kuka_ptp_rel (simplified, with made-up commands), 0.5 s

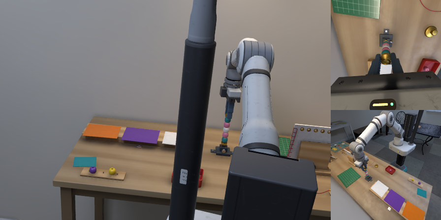R joints -12 50 63 0 67 -97, 733 139 979, 0 0 -100, -95 -32 0, 24. Torso joints 509. Camera -706 45 1588, 89 22 -40, 27 -96 7

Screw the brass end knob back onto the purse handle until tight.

PTP_REL {A1 0.15, A2 0.04, A3 -0.02, A4 0.44, A5 -0.22, A6 59.08}
GRIP(0.0)
